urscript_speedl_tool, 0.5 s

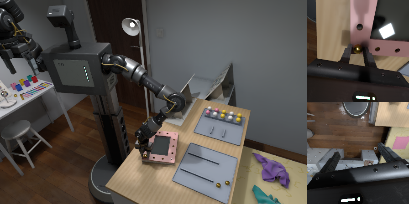R -587 358 769, 0 100 0, 98 0 -21, 110. L -119 1056 852, 0 100 0, 94 0 -34, 33. Base. Camera 1100, -4 59 81, 100 6 0

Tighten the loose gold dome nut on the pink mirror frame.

speedl(in_tool([0.000, 0.000, 0.000, 0.00, 0.00, 0.00]), a=5) # right
rq_move(0) # right
speedl(in_tool([0.000, 0.000, 0.000, 0.00, 0.00, -0.01]), a=5) # left
rq_move(226) # left
set_base([0.000, 0.000, 0.000])
